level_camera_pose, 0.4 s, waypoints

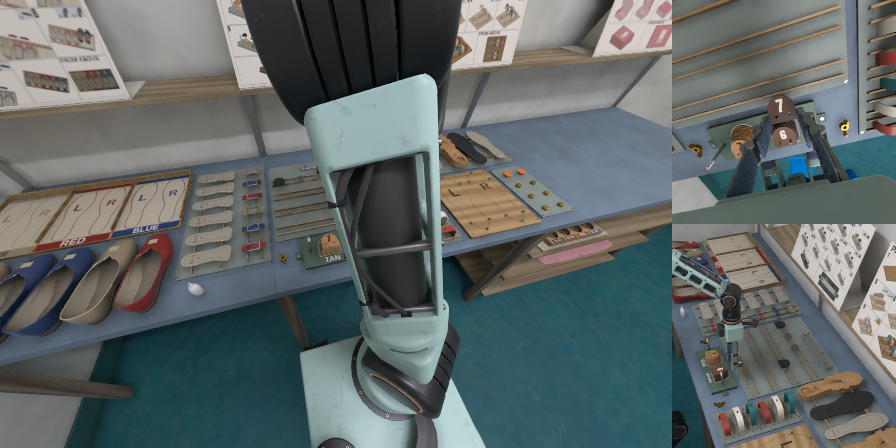R 70 472 447, 2 100 -6, 97 0 25, 44. Base. Camera 552, 0 77 64, 100 0 0
R518618362502600494597500525044 B500500500

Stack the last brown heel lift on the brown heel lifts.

R518617346500600500597500525033
